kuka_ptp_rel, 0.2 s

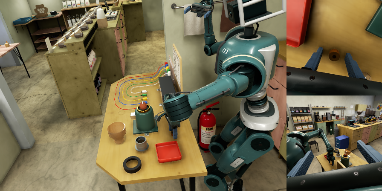R joints 50 44 24 117 -53 90 -16, 306 -244 521, 19 98 -7, 96 -18 21, 110. L joints 91 53 -121 122 -107 64 106, 347 217 14, 0 0 -100, 55 -84 0, 56. Torso joints 409. Base. Camera 87 1086 798, 36 -78 -51, -93 -35 -12

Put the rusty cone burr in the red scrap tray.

R: PTP_REL {A1 -0.03, A2 0.00, A3 0.05, A4 0.03, A5 0.02, A6 0.00, A7 0.01}
L: PTP_REL {A1 1.15, A2 0.56, A3 0.70, A4 0.76, A5 1.31, A6 1.14, A7 -0.44}
